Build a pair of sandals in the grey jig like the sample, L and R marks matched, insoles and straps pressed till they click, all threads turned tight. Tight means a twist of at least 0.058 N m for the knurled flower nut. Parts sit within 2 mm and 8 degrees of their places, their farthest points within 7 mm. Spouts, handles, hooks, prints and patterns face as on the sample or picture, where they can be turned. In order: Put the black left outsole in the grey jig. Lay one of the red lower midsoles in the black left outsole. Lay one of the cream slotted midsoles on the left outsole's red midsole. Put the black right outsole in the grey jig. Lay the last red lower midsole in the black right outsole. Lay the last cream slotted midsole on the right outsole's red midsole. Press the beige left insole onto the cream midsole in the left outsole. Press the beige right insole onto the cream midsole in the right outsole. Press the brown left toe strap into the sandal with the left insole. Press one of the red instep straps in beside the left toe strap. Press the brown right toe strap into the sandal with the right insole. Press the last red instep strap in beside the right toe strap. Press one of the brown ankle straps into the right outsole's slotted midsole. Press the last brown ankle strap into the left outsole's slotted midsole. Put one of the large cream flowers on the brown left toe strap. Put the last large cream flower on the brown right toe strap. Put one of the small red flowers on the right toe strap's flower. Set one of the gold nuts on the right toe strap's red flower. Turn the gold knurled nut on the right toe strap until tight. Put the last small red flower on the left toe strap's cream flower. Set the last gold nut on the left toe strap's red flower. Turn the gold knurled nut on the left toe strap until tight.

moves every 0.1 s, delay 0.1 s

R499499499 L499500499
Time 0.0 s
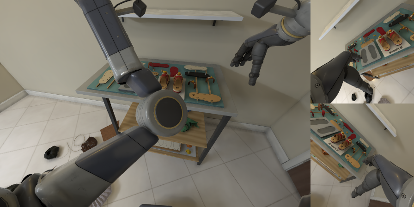C543 R568545339500600500506500600096t515488623i521606624m504606625r487607622l472604602e609552285 L469548365500600500494500400096t515512623i521394624m504394625r487393622l472396602e500547296

R499498499 L499498499
R499493499e500495500 L499494499e499494501
R498487499e500488500 L499488499e500488501
R498482498e500483500 L499482499e500483501
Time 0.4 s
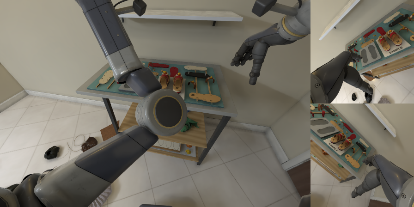C543 R568545339500600500506500600096t515488623i521606624m504606625r487607622l472604602e609553285 L469547365500600500494500400096t515512623i521394624m504394625r487393622l472396602e500548296

R499478498e500480501 L499478498e499479501
R499474499e499476501 L499474498e498476501
R499473499e498475501 L498473499e498475501
R499476499e499478501 L498476499e498478501
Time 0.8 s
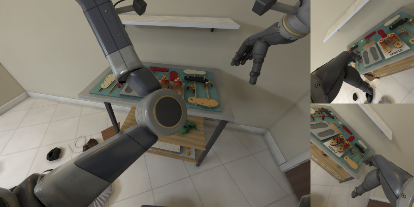C543 R568544339500600500506500600096t515488623i521606624m504606625r487607622l472604602e609552285 L469546365500600500494500400096t515512623i521394624m504394625r487393622l472396602e499548296

R499479499e499481501 L499480499e499481501
R499482499e500483501 L499482499e500482501
R499481499e500481500 L499481499e500481501
R498479499e500479500 L499479499e500479501
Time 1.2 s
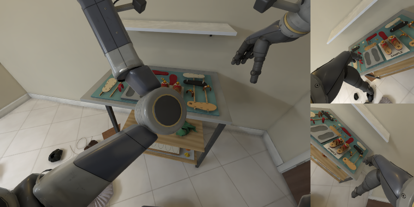C543 R568544339500600500506500600096t515488623i521606624m504606625r487607622l472604602e609552285 L469546365500600500494500400096t515512623i521394624m504394625r487393622l472396602e499547296

R498476498e499477501 L499477499e499478501
R499476498e499478501 L499477498e499478501
R499478499e500479500 L498478498e499479501
R499480499e500480500 L498479499e500480500
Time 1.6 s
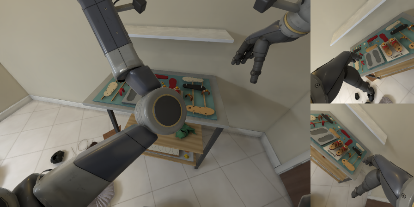C543 R568543339500600500506500600096t515488623i521606624m504606625r487607622l472604602e609552285 L469546365500600500494500400096t515512623i521394624m504394625r487393622l472396602e499547296

R499479499e500480501 L499479499e500480501
R499478499e499479501 L499478499e500479501
R498477499e500478501 L499478499e500478500
R498478498e500479500 L498479499e500479500
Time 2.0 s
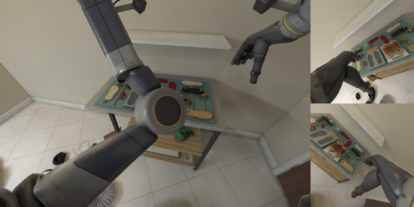C543 R568544339500600500506500600096t515488623i521606624m504606625r487607622l472604602e609552285 L469546365500600500494500400096t515512623i521394624m504394625r487393622l472396602e499548296

R499481498e500482500 L499482498e500482500
R499487499e501487500 L499487498e501486500
R499493499e501491499 L499493499
R499497499e500497500
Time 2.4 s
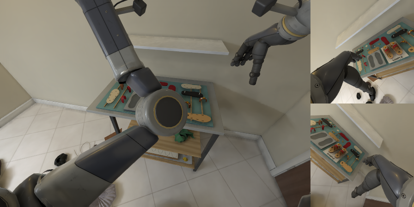C543 R568545339500600500506500600096t515488623i521606624m504606625r487607622l472604602e609553285 L469548365500600500494500400096t515512623i521394624m504394625r487393622l472396602e500548296

hold
hold
hold
hold
L498498498
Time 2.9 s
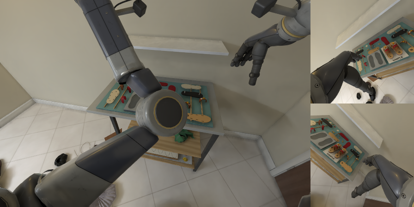C543 R568545339500600500506500600096t515488623i521606624m504606625r487607622l472604602e609552285 L469548365500600500494500400096t515512623i521394624m504394625r487393622l472396602e500547296

L496497499501499500500
L491496501503497500500e496502505
L484493503505495499500e492507510
L478490503506493499500e488509514
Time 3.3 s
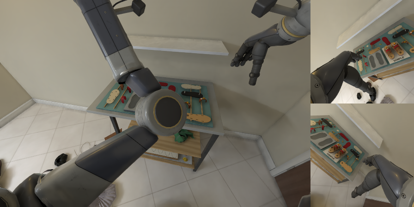C543 R568545339500600500506500600096t515488623i521606624m504606625r487607622l472604602e609552285 L467547366500600502496502400096t515512623i521394624m504394625r487393622l472396602e499548296

L474487504508491500500e485511516
L470485504510490501500e484513516
L467482503512489501500e479516519
L466479501513489502500e474518521
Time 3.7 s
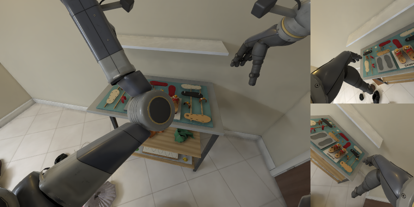C543 R568545339500600500506500600096t515488623i521606624m504606625r487607622l472604602e609552285 L457542368499599514509514401096t515512623i521394624m504394625r487393622l472396602e493552303

L465478499514489503500e469520522
Re500500500 L465477498515490504500e464521521
L468477496516491505500e460522520
L473478495516492507500e457524517
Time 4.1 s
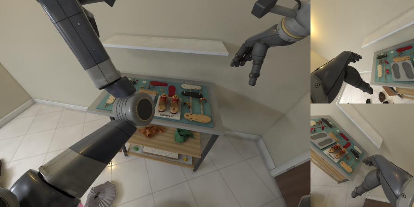C543 R568545339500600500506500600096t515488623i521606624m504606625r487607622l472604602e609552285 L442532370491594533523534409096t515512623i521394624m504394625r487393622l472396602e481561312

L479481494514494509500e453525514
L485487494512497511500e447526511
L490498496509500513500e444529506
L495510498504504516500e442529500
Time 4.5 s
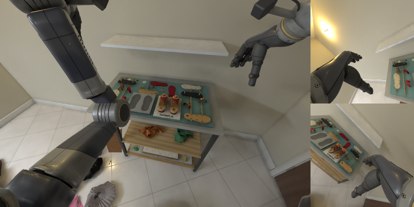C543 R568545339500600500506500600096t515488623i521606624m504606625r487607622l472604602e609552285 L433524369475582551525556421096t515512623i521394624m504394625r487393622l472396602e460571319

L498524499497507518500e440529493
L500540499491509518500e441531486
L498552498487510516500e444531480
L492562496485509512500e449530474
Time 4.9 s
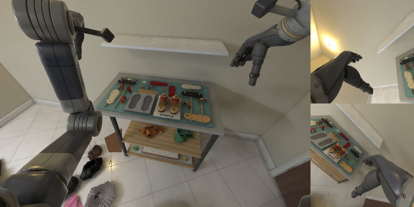C543 R568545339500600500506500600096t515488623i521606624m504606625r487607622l472604602e609552285 L431534369459575552502558419096t515512623i521394624m504394625r487393622l472396602e435584316

L486567492483508508500e452531468
L481569487483507504500e458532462
L479568482483506500500e465530459
L482566477483505496500e471528457
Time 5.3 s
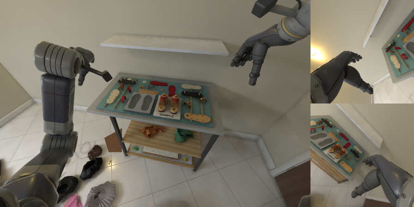C543 R568545339500600500506500600096t515488623i521606624m504606625r487607622l472604602e609552285 L426562365453579539485537408096t515512623i521394624m504394625r487393622l472396602e414598302

L487562472484505494500e478526457
L493558469486505492500e484525456
L498552468487505491500e489522458
L503546468488505490500e495519462
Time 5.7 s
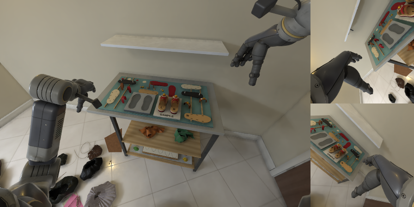C543 R568545339500600500506500600096t515488623i521606624m504606625r487607622l472604602e610552285 L420591354462590523479516403096t515512623i521394624m504394625r487393622l472396602e403610283

L507539469489504489500e499517465
L510533470490504488500e502515468
L512527472492504488500e504513471
L513521475494503489500e505511475
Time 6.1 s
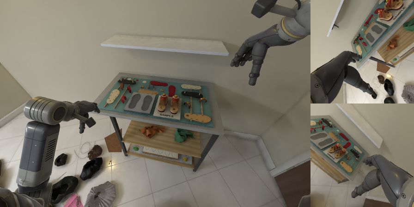C543 R568545339500600500506500600096t515488623i521606624m504606625r487607622l472604602e610552285 L424609340478597509474503404096t515512623i521394624m504394625r487393622l472396602e402618267

L513516479495502490500e506509480
L512512482496502491500e506507484
L511508485497502493500e505506488
L509505489498502495500e504504491
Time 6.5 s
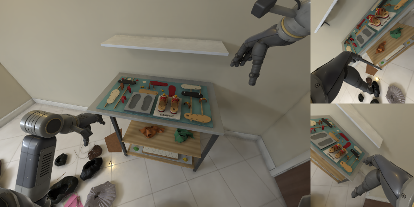C543 R568545339500600500506500600096t515488623i521606624m504606625r487607622l472604602e610552285 L430617331494600502470500405096t515512623i521394624m504394625r487393622l472396602e405623257

L506503493498501496500e503502494
L503502495e502501497
L501501497500500499500
hold
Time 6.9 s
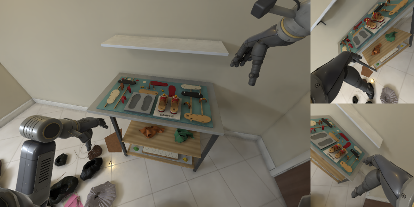C543 R568545339500600500506500600096t515488623i521606624m504606625r487607622l472604602e610552285 L433619327500600500469500405096t515512623i521394624m504394625r487393622l472396602e407624254

hold
hold
hold
L499499499
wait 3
Lm500502500
Li498500500m500519499r500511501l500502501
Li496500500m500544485r500542494l502524507
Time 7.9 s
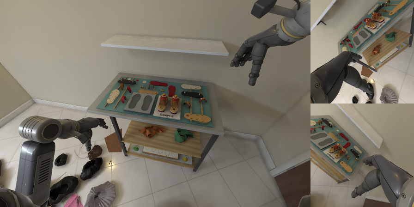C543 R568545339500600500506500600096t515488623i521606624m504606625r487607622l472604602e610552285 L433619327500600500469500405096t515512623i521394624m504394625r487393622l472396602e407624254

Li495500500m501554462r502563467l506554496
Lm502539457r503549448l507560468
Li498500500m502516470l505537455
Lm501504488r501503481l501510466
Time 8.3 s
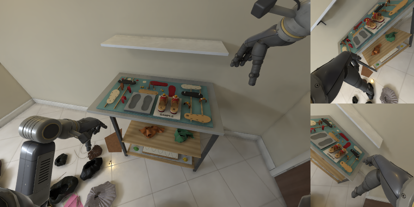C543 R568545339500600500506500600096t515488623i521606624m504606625r487607622l472604602e610552285 L433619327500600500469500405073t515512623i516396624m505452590r489458589l477452596e407624254

Lm500501494l500500486
Lm500500496r500500495l500499494
L501501502m500500497
L503504506r500500498
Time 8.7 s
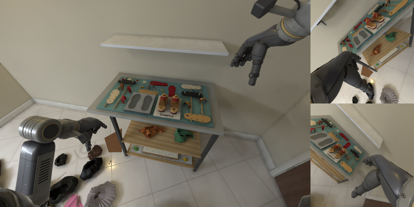C543 R568545339500600500506500600096t515488623i521606624m504606625r487607622l472604602e610552285 L433619327500600500469500405072t515512623i515394624m506456576r490460569l479462562e407624254

L505509515r500500499
L508515524t500499500i500501500
L510519530t500491502i500509502
L511520531t500488501i500512501
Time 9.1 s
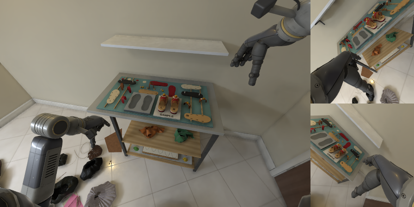C543 R568545339500600500506500600096t515488623i521606624m504606625r487607622l472604602e610552285 L435623334500600500468500405071t515512623i515395624m506456575r490460566l479461560e408624256

L509516526t500486499i500515496
L506510517t500489495i500510494
L503505508t500494496
L501502502t500495499i500503500
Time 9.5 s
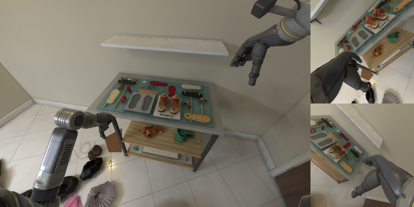C543 R568545339500600500506500600096t515488623i521606624m504606625r487607622l472604602e609552285 L439630345500600500468500405046t515495623i515413621m506456575r490460566l479461560e408623261

Lt500490501i500511499m500500497r500499498l500499498
Lt501500498i499500499m500500499r500499500l501500500
Lt499503497i500496499m500500501
Lt499505497r500500501l500500501 B502499499
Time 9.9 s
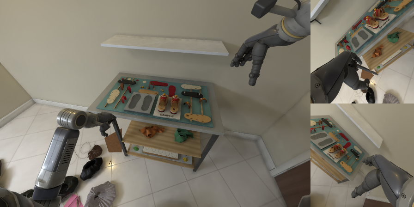C543 R568545339500600500506500600096t515488623i521606624m504606625r487607622l472604602e610552285 L439631346500600500468500405035t516488621i515420620m506456573r490460565l479461559e409624262

L500499499t499502499i500498500m500500501 B508498496
B515496492
B523493488
B530490485
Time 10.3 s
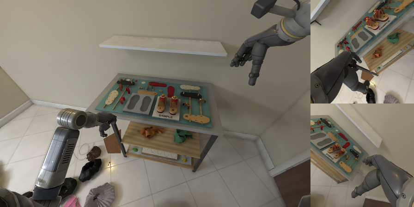C543 R568545340500600501506499600096t515488623i521606624m504606625r487607622l472604602e610552286 L440630346500600501469501405043t515493619i515414619m506456575r490460566l479461560e409624263

B537488482
B542487478
B547485475
B551484474
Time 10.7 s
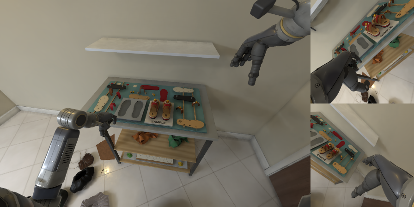C543 R568545340500600500506500600096t515488623i521606624m504606625r487607622l472604602e610552286 L439631346500600500469500405043t515493619i515414619m506456575r490460566l479461560e409624262

B554483473
B556482471
B557481470
B557481470
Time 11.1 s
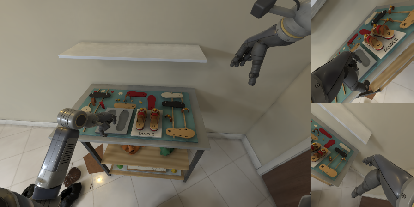C543 R568545340500600500506500600096t515488623i521606624m504606625r487607622l472604602e610552285 L439631346500600500469500405043t515493619i515414619m506456575r490460566l479461560e409624262

B557482470
B555482471
B552483473
B548485475
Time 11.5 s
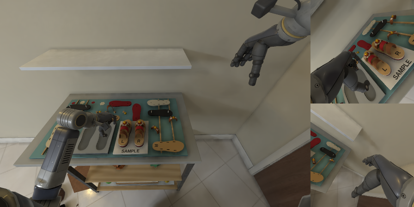C543 R568545339500600500506500600096t515488623i521606624m504606625r487607622l472604602e610552285 L439631346500600500468500405043t515493619i515414619m506456575r490460566l479461560e409624261

B544486477
B539488480
B532490484
B525492487
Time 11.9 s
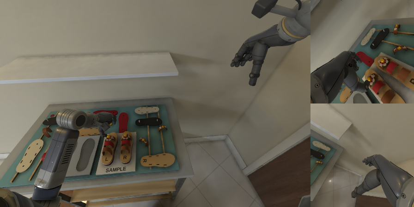C543 R568545339500600500506500600096t515488623i521606624m504606625r487607622l472604602e609552284 L439631345500600500469500405043t515493619i515414619m506456575r490460566l479461560e408624261

B518494491
B511497494
hold
hold
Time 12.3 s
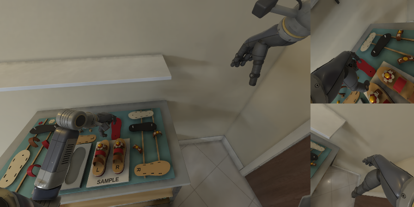C543 R568545339500600500506500600096t515488623i521606624m504606625r487607622l472604602e609552284 L439630345500600500469500405043t515493619i515414619m506456575r490460566l479461560e408624261

hold
hold
hold
hold
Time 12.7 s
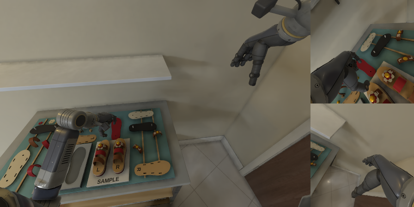C543 R568545339500600501506499600096t515488623i521606624m504606625r487607622l472604602e610552285 L439630346500600500469500405043t515493619i515414619m506456575r490460566l479461560e409624262

hold
hold
L504501501500499500500
L509504505500497500500
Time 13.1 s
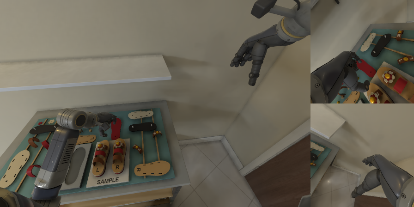C543 R568545339500600500506500600096t515488623i521606624m504606625r487607622l472604602e609552285 L439631346500600500469500405043t515493619i515414619m506456575r490460566l479461560e409624262

L517508510500494500500
R500500500 L525511514500492500500
L532514519500490500500
L537516522500488500500
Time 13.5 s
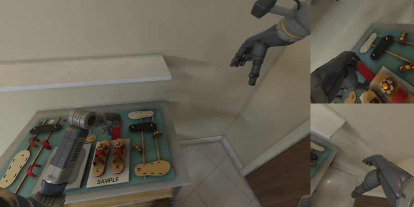C543 R568545339500600500506500600096t515488623i521606624m504606625r487607622l472604602e610552285 L446634350500600500476500403043t515493619i515414619m506456575r490460566l479461560e411624266

L539516524500487500500
L539517524501487500500
L538517523501487500500e517492530
L535517521500488500500e517490529
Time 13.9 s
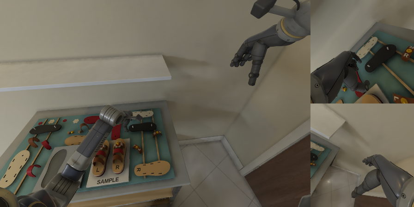C543 R568545339500600500506500600096t515488623i521606624m504606625r487607622l472604602e609552285 L463641360500600499495499400043t515493619i515414619m506456575r490460566l479461560e418622278

L528515516500491500500
L520513511501493500500
L511510506
L504507502501498499500
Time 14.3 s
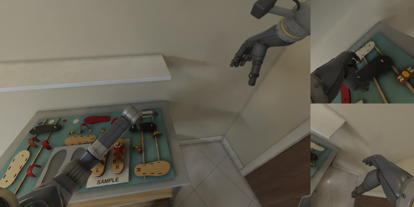C543 R568545339500600500506500600096t515488623i521606624m504606625r487607622l472604602e609552285 L476648368499600499509499400043t515493619i515414619m506456575r490460566l479461560e425619287

L500503500500499499500
hold
hold
hold
